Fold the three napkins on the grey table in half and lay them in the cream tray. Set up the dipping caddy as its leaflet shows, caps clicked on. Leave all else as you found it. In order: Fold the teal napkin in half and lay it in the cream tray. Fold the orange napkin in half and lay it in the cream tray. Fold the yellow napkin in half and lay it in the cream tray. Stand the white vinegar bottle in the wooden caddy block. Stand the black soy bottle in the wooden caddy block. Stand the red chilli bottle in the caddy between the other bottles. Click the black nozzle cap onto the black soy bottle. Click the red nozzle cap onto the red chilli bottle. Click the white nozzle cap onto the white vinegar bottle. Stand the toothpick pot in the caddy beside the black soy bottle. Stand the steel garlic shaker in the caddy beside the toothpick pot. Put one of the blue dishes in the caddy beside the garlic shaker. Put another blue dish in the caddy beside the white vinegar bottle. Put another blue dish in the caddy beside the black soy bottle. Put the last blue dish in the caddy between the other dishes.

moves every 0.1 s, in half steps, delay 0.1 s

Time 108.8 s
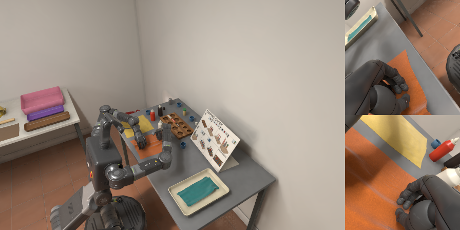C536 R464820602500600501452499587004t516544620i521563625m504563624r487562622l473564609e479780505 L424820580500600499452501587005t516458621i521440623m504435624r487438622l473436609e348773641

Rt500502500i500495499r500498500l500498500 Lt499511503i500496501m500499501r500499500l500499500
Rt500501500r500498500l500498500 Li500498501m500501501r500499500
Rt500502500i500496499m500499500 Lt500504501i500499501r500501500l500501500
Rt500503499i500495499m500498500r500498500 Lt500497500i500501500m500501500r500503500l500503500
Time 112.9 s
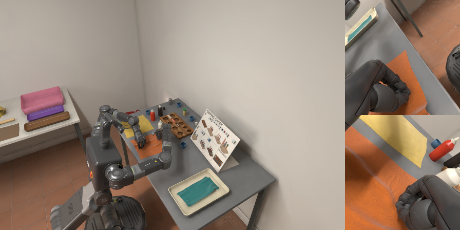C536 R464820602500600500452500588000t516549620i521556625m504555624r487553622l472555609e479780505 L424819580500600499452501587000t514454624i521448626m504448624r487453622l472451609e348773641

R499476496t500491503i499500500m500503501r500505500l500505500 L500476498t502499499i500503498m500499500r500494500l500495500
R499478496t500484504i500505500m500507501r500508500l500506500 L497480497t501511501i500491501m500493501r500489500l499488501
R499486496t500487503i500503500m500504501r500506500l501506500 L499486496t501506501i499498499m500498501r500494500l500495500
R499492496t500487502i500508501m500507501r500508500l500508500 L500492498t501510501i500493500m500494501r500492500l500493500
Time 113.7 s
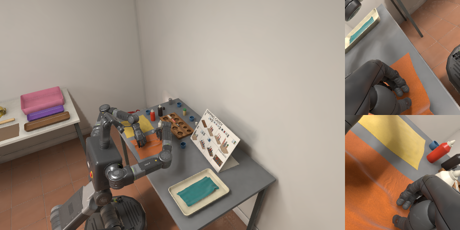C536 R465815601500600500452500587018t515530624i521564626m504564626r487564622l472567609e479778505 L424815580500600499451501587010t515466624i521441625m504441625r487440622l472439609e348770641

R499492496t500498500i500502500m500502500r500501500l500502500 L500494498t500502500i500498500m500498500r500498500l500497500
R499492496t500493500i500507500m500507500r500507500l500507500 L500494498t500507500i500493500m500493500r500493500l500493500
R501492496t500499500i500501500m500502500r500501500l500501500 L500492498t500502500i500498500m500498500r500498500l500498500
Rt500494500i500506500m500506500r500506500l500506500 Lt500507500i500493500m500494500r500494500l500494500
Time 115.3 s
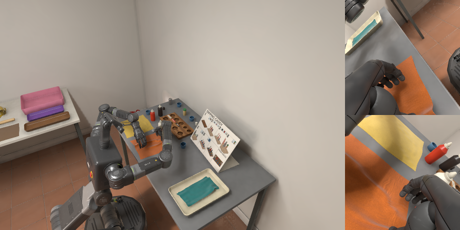C536 R465812600500600500451500587059t515510624i521584626m504584626r487585622l472587609e480776504 L424812580501600498451502587066t515493624i521413625m504413625r487413622l472410609e348770641

R499500496t500502500m500499500r500498500l500498500 L500500498t500501500i500499500m500499500r500499500
R499502496t501508500i500497500m500498500 L498504498
R501508496t500505500i500496500m500495500r500496500l500495500 L498508500t500503500i500498500m500498500r500497500l500498500
R501512496502500502500t500504500i500495500m500495500r500495500l500495500 L498512500i500498500m500498500
R501514496t500504500i500495500m500495500r500495500l500494500 L498514502t500503500i500497500m500497500r500497500l500497499
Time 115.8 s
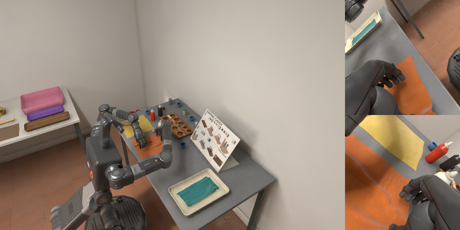C536 R465813600500600500451500587052t515515624i521582626m504582626r487583622l472584609e480777504 L424813580501600498452502587068t515495624i521412625m504412625r487411622l472410609e347770641

R499514496i500495500m500495500r500495500l500494500 L497516503
R500514498i500495500m500494500r500495500l500494500 L497514503t500502500i500498500m500498500r500498500l500496499
R500512498t500503500i500494500m500495500r500494500 L497512503
R500508498t500504500 L498510500i500499500m500499500
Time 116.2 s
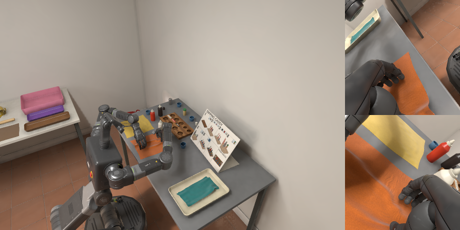C536 R465816600499600501452499587042t515518624i521576626m504575626r487576622l472576609e480779503 L424816581500600498452502587073t515497624i521409626m504409625r487408622l472407608e346771641

R499510496t500504499r500494500l500495500 L500510498
R499510496t500501500m500499500r500499500l500499500 L499510496
R499512496t499502500 L500510498
R500508498 L500508498
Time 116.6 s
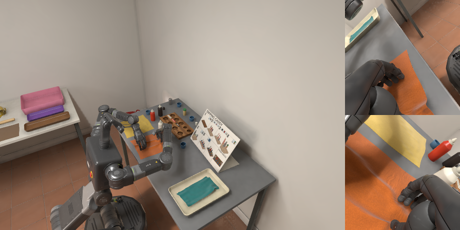C536 R465819600499600501452499587035t515522624i521571626m504572626r487571622l472572609e480781503 L423819581501600498451502587075t514498624i521408626m504408625r487408622l473407608e346772641

R500506498t500501500 L500506498
hold
L500502498
Lt501500500
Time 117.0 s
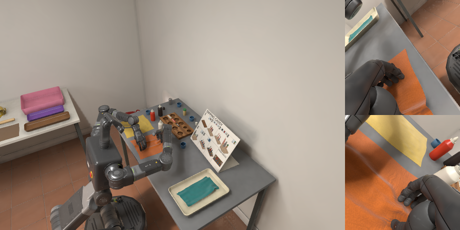C536 R465819600500600501451499587034t515522624i521571626m504571626r487572622l472573609e480781503 L423820581501600498451502587075t514499624i521408626m504408625r487408622l473407608e346773641

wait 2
L499502496t501498500i500501500m500501500r500504500l500502501
L501502496t501492500i500503500m500502500r500506500l500504501
Rt500501500 L501500494t501486501i500506501m500504500
L503500493t501485501i500506501m500504500r500503500l500503500
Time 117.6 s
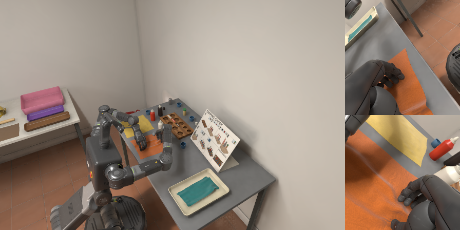C536 R465819600500600501451499587034t515522624i521571626m504571626r487572622l472573609e480781503 L424820581500600499451501587074t515499624i521410626m504409625r487412622l473411609e346773641

L502500491t501480500i500508500m500505500r500502500
L502502491t501486500i500504500m500503500
L502502491t501485499i500504499m500503500r500503500l500502500
L502502491t501487498i500504499m500505499r500506500l500505500
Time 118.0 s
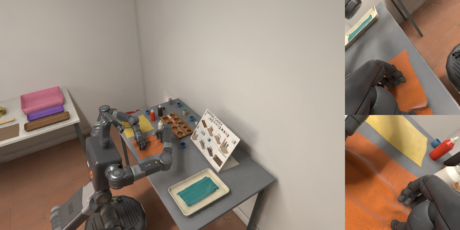C536 R465819600500600501451499587034t515522624i521571626m504571625r487572622l472573609e480781503 L424819581500600499451501587058t515489625i521418626m504415625r487415622l473413609e347772641

L502502491t501484498i500506499m500506499l500505500
L502502491t500503500i500498500m500502500r500501500l499500500
Rt499502500 L502502491t500507501
L502502491500500498500i500498500m500501501r500500499l500500501
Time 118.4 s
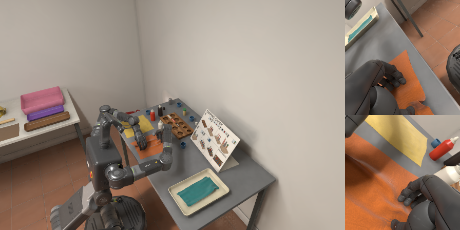C536 R465819600500600501451499587034t515522624i521571626m504571625r487572622l472573609e480781503 L425820580500600498451502587048t515482624i521420625m504419625r487419622l472417609e348773641

L501502494r500501500l500501500
L501502496t500502500i500503500m500502500r500502500l500503500
L501502496t500497500i500502500r500505500l500506500
L501502494t500491499i500504500m500501499
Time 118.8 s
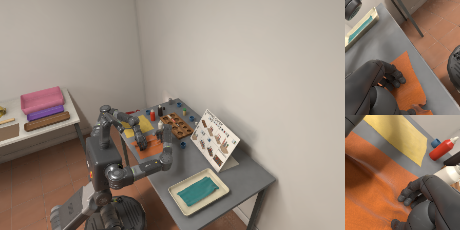C536 R465819600500600501452499587034t515522624i521571626m504571626r487572622l472573609e480781503 L425819579501600499451501587050t515486624i521421625m504420625r487421622l472419609e349773641

L501502494t501485498i500506499m500503499r500504500
L503502493
Rt500502500 L502502491t501483497i500506499m500504500r500503500l500502500
L502500491t501486498i500506500m500505500r500504500l500504500
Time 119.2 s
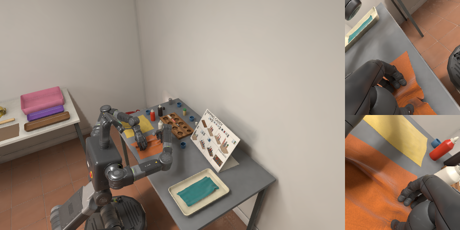C536 R465819600500600501451499587034t515522625i521571626m504571626r487572622l472573609e480781503 L425820578501600499451501587036t516476623i521427624m504423624r487425622l472423609e349773641

L502500491t501489498i500506500m500505500r500504500l500505500
Ri500499500m500499500r500497500l500498500 Lt500492499i500506500m500506500r500505500l500505500
Rt500507499i500496499m500498499r500493500l500494500 L501498496t500496500m500505500r500505500l500505500
R501504496t501512498i500494499m500497499 L501498496t499500501r500505500l500505500
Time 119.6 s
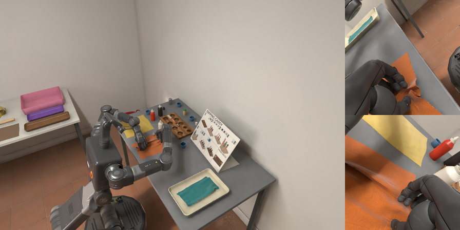C536 R465819600500600501452499587032t515522625i521570625m504570625r487569622l472571609e480781503 L426820577501600498451502587015t516462621i521434625m504431624r487431622l472429609e350773642

Rt501518496i500491498m500495499 L503500493t499503501m500503500r500505500l500505500
R501502494t501518495l501498500 Lt499503501
Rt501514496i500494499m500496499r500498500l500497500 L501498494t500504501i500499500m500501500r500501500l500501500
R501500494t500507498i500496499m500496499r500497500l500496500 L501498494t499509502i500498501m500501501r500498500l500498500
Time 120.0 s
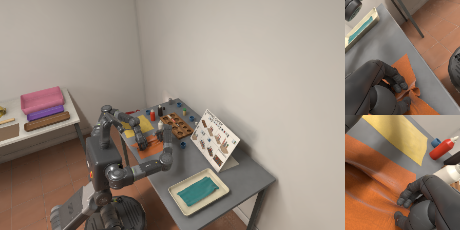C536 R466820599500600501451499587010t516539621i521562624m504567624r487565622l472567609e480782502 L426820577501600498451502587014t516464622i521436624m504433624r487436622l472434610e351773642

R503500493r500497500 L503498493t499510502
R503498493t500499501i500499500m500497500r500497500l500498500 L503500493t499507502r501500500l501500500
R503498493t499487505i500505503m500500502r500502500l500502500 L503500493t500501501r500504500l500504500
R501498494t499493503i500504502m500502501r500499500l501500500 Lt500493498i500503499m500502499
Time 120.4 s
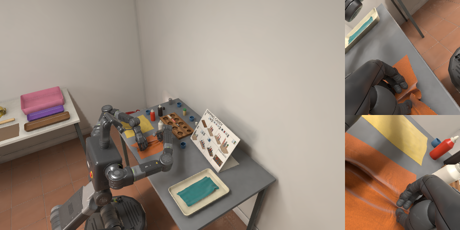C536 R466820598500600501451499587007t516540622i521560624m504564624r487562622l472564609e481782501 L427820576501600498451502587021t515470624i521434625m504434625r488435622l473434610e353773642

R501500494t500504500i500498500m500499500r500498500l500498500 L501502496t501485496i500507498m500504498
R503502493t501514496i500494498m500496499r500496500l500496500 L503502493t501488497i500505499m500503499
R503500493 Lt501491497i500504499
R502500491i499494498m500496499r500498499l500498500 L502498491t501494498i500504499m500502500r500502500l500502500
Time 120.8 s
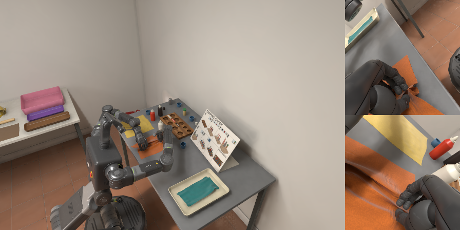C536 R466820598499600501451499587000t516545621i521559624m504561624r487559622l472561609e481782500 L427820575501600498451502587005t516458621i521440624m504438624r487438622l472436610e353773642

R503500493t500505498i499494498r500498500l500498500 Lt501494498
R503500493r500498500 L503498493m500502500
Rm500498500 L501498494i499503500m500502500r500501500l501501500e502492502
R501500494e502494500 L501498494r500501500
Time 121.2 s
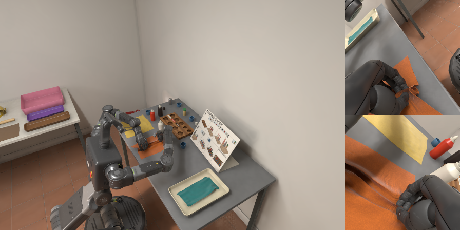C536 R467820597499600501451499587000t516546621i520559624m504560624r487557622l472559609e481782500 L428820574501600498451502587000t516455620i521441623m504439624r487440622l472438610e354773642

L501498496t500496499i500504499m500502499r500502500l500502500
Rt501505498i500493499l500499500 Lt500495499i500504499
R499500496r500499500 Lm500502500r500502500
Rt501506498 Li500505499l500501500
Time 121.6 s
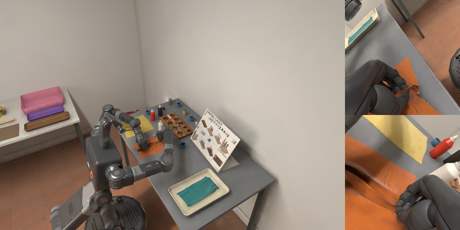C536 R467820597499600502452498587000t516545621i520558625m504559624r487556622l472558609e482781499 L428820574501600498451502587000t516455621i521441624m504440624r487442622l472440610e355771642

Ri500493498m500498500r500499500l501499500 Lt500495498m500503499
Rr500499500 Lt500494498i500506498m500503499r500501500l500502500
Rt501507497m500498499r500499500 Lm500503499
Rt501508497m500498499r500499500l500499500
Lm500503499r500501500
hold
Ri500492497r500499500 Li499507498
Rm500498499 Lt500493498
hold
Li500507498m500503499
Lt501493497m500504499r500501500l500501500
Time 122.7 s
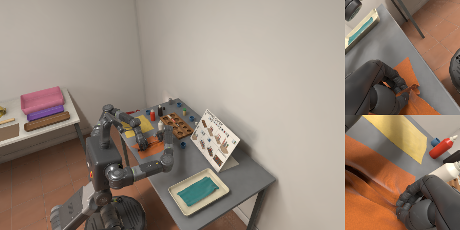C536 R467820597499600502452498588000t516546621i521558625m504557624r487554622l473557609e482781499 L428820574501600498451502587000t516455621i521441625m504441625r487445622l472443609e355771642

Li500508498
R499500496t500506498i499493498m500499500r500501500 L500498498t500494498i500507498
R499496496t500498500i500497499m500501501r500504500l500503500 L500496498t500502500i500503499m501501499r500497500l500497500
R499492496t499487502i500504500m500506501r500509500l500508500 L500492498t499512502i500497500m501495500r500491500l500493500
R498488498t499483503i500507500m500508501l499510500 L499488496t499516503i500494501m500493501
R498480498i500506501m500505501r500506500l500507500 L499480496i500494501m500495501r500493500l501493500
R498470498t500490502i500506501m500505501r500506500l500506500 L497472497t500509501i500494500m500495500r500494500l501493500
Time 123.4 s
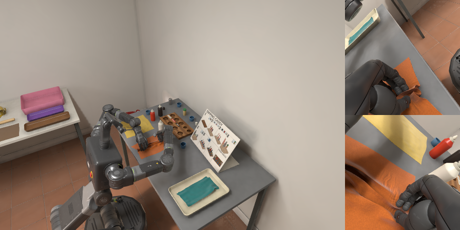C536 R467819597499600501452499587011t515536623i521561625m504562625r487562622l472564609e482781499 L428819574501600498451502587011t515465623i521439625m504438625r487438622l472437610e355771642

R500462498t500495500i500504500m500504500r500506500l501505500 L500464498t500505500
R500458498t500496500i500505500m500505500r500505500l500505500 L500460498t500505500i500495500m500495500r500495500l500495500
R501466494i500503500 L501466494
R507480486t500497500i500503500m500503500r500503500l500502500 L502480483t500503500i500497500m500497500r500497500l500497500
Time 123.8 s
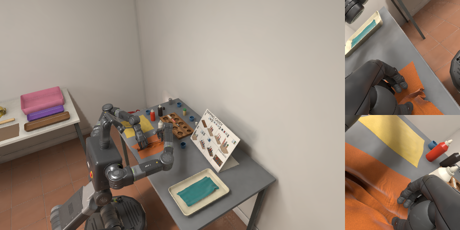C536 R467813597499600501451499587026t515526624i521568625m504568625r487568622l473571609e482778500 L428813574501600498451502587026t515474624i521432625m504432625r487432622l473430610e355769642

R515494476t500496500i500503500m500503500r500504500l500503500 L506494472t500504500i500497500m500497500r500497500l500496500
R526500468i500503500 L509500459t500503500
R530502461t500496500i500504500m500504500r500504500l500504500 L512500450t500504500i500496500m500496500r500496500l500496500
R530500459t500497500 L513498448
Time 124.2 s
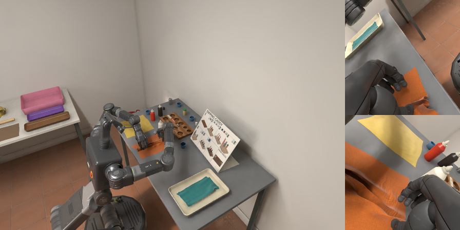C536 R470811593500600501452499587034t515522624i521571625m504572625r487572622l472574609e483777497 L429811570501600498451502587034t515478624i521429625m504428625r487428622l473426610e359768641

R527500463t500497500i500503500m500503500r500503500l500503500e514500468 L510498453t500503500i500497500m500497500r500497500l500497500
R520500471 L506500462
R514498481 L505500474500500500500
hold
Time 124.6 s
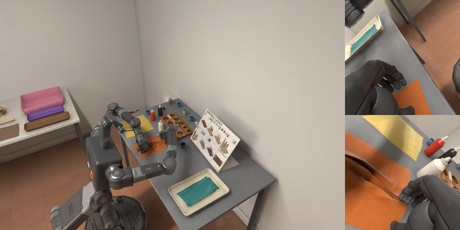C536 R475811586499600501452499587041t515519624i521575625m504575625r487576622l472577609e486778490 L431811561501600499451502587041t515481624i521425625m504425625r487424622l473422610e368767640

hold
hold
R500506498 L498506498
R500512498 L498512498
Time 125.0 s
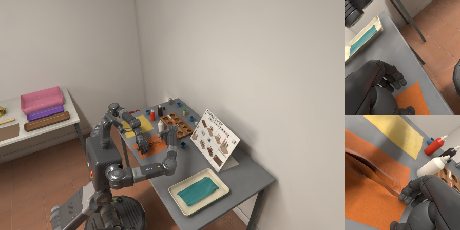C536 R476811585499600501451499587041t515519624i521575625m504575625r487576622l472578609e486778489 L431811560501600499451502587042t515481624i521425625m504425625r487424622l473422610e369767640

R500522500 L498522498e500504500
R502524500 L500524498
R502524500 L500524498
R502516500 L500518498
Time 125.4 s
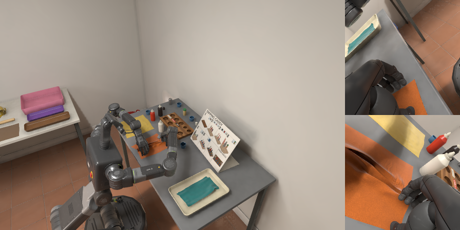C536 R476816586499600501451499587041t515519624i521575625m504575625r487576622l472578609e486780489 L431815560501600499451502587042t515481624i521425625m504425625r487424622l473422610e369767640

R500514498 L500514498
R500512498 L500512498
R500510498 L500512498
R500508498 L500510498
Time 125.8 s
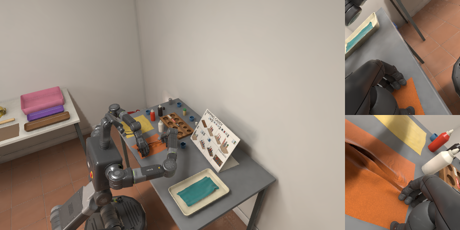C536 R477819586499600501451499587041t515519624i521575625m504575625r487576622l472578609e486782489 L431819560501600499451502587042t515481624i521425625m504425625r487424622l473422610e369769640

hold
R499504496 L500502498
hold
hold
R498504498t501504500i500499500m500499500r500495500l500495500
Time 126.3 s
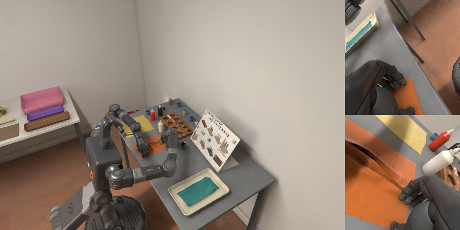C536 R477819586500600501451499587041t515519624i521575625m504575625r487576622l472578609e486783489 L431820560501600499451502587042t515482624i521425625m504425625r487424622l473422610e369770640

R498504500t501509499i500496500m500498500r500494500
Rt501515497i500493499m500496499
R497504503t502519496i500492499m500495499r500497500l500498500
Rt502517496i500493498m500495499r500497500l500497500
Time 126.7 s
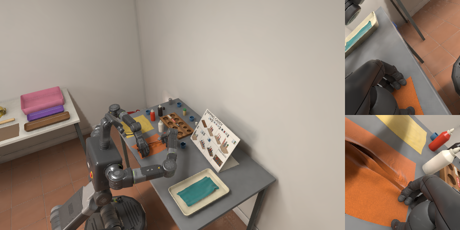C536 R477820586500600501452499588030t515526623i521570625m504573625r487571622l472573609e486783490 L431820560501600499451501587042t515482624i521425625m504425625r487424622l473422610e369770640

R495502503t501511498i500494499m500496500r500497500l500496500
R496500501t500506499i500495499m500496500r500496500l500496500
R496500501l501496500
Ri500497500m501496500r500496500l501496500
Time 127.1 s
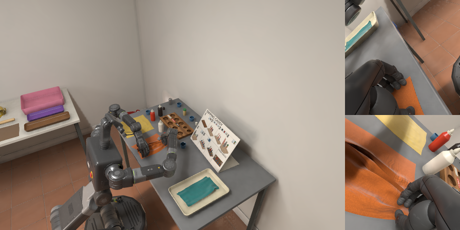C536 R476820587499600501452499587009t516541620i521562623m504567624r487566622l472568609e486783491 L431820560501600499451501587042t515481624i521425625m504425625r487424622l473422610e369770640

R496500501t500501500
Rr500497500l500498500
R496500501t500499501r500497500l500498500
Rt499496502i500501501l500498500 Lt500501501
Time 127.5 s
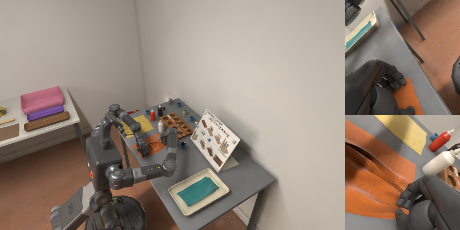C536 R476820588499600501452499587006t516541621i521560623m504564624r487562622l473564609e485783491 L431820560501600499451501587042t515482624i521425625m504425625r487424622l473422610e369770640

Rt499494502i500502501m500500501l500498500
Rt499494502i500503501r500499500
Ri500503501r500499500l500499500
R500500498t500496502i500503501l500499500
Rt500496502
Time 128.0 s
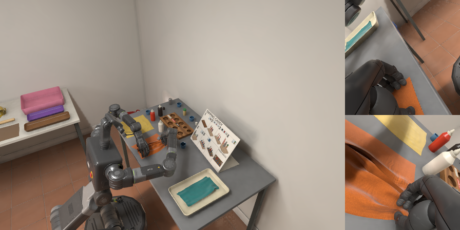C536 R475820588499600501452499587011t515536623i521562624m504563624r487560622l473562609e485783491 L431819560501600499451501587042t515482625i521425625m504425625r487424622l473422610e369770640

Rt500495501 L498504498t500499500i500501500m500502500r500502500l500502500
R500502498t500494501i500502501m500501501r500502500l500502500
R498502500i500500501m500500501r500503500l500504500 L496504501t500497499m499500500r500505500l500503500
Rr500503500 L497502503t501492499i500503500m500501500r500505500l500505500
R498502500t500497501r500499500l500499500 L497502503t501488498i500505499m500502499
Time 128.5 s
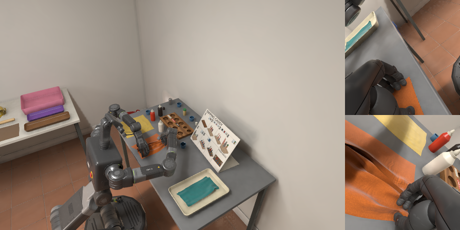C536 R475820588499600501451499587013t515534623i521562625m504563625r487562622l472564609e485783492 L431819560501600499451501587040t515481625i521426625m504426625r487427622l473424610e369770640

R498502500t500504500i500499500m500499500r500496500l500495500 Lt502483497i500508499m500504499
R498502500t501511497i500496498m500498499 L498502500t501486497r500502500l500502500
R498502502t501515496i500493498m500497499r500497500 L498500500t501488497i500506499m500504500r500503500l500503500
R497502503t501515495i500494498m500497499r500498500l500498500 L497500503t500492498i500507499m500505500r500504500l500504500
